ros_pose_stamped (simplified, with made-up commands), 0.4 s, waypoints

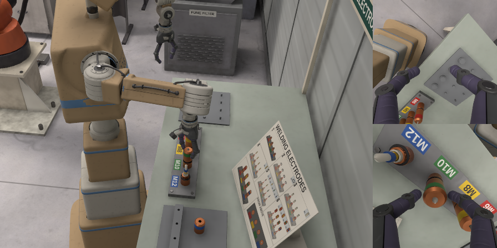R 325 -203 103, 0 0 -100, -40 92 0, 43, tips 0 -30 146, 0 30 146. L 309 299 221, 0 0 -100, 89 45 0, 49, tips 0 33 146, 0 -33 147. Base. Camera 69 -1307 1245, 16 73 -66, 98 -18 4
right_pose: {position: {x: 0.3252, y: -0.2028, z: 0.1026}, orientation: {x: -0.203, y: 0.979, z: -0.002, w: 0.000}}
right_gripper: {position: 0.0432}
right_thumb: {thumb_x: 0.0000, thumb_y: -0.0302, thumb_z: 0.1458}
right_index: {index_x: 0.0000, index_y: 0.0297, index_z: 0.1464}
left_pose: {position: {x: 0.3094, y: 0.2991, z: 0.2208}, orientation: {x: 0.523, y: 0.852, z: 0.000, w: 0.002}}
left_gripper: {position: 0.0495}
left_thumb: {thumb_x: 0.0000, thumb_y: 0.0332, thumb_z: 0.1462}
left_index: {index_x: 0.0000, index_y: -0.0329, index_z: 0.1469}
base: {forward: 0.0000, left: 0.0000, turn_left: 0.000}

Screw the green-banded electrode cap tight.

right_pose: {position: {x: 0.3252, y: -0.2025, z: 0.1027}, orientation: {x: -0.609, y: 0.794, z: -0.001, w: 0.000}}
right_gripper: {position: 0.0430}
right_thumb: {thumb_x: 0.0000, thumb_y: -0.0294, thumb_z: 0.1457}
right_index: {index_x: 0.0000, index_y: 0.0290, index_z: 0.1463}
left_pose: {position: {x: 0.3095, y: 0.2990, z: 0.2208}, orientation: {x: 0.523, y: 0.852, z: 0.001, w: 0.001}}
left_gripper: {position: 0.0496}
left_thumb: {thumb_x: 0.0000, thumb_y: 0.0333, thumb_z: 0.1461}
left_index: {index_x: 0.0000, index_y: -0.0330, index_z: 0.1469}
base: {forward: 0.0000, left: 0.0001, turn_left: 0.000}
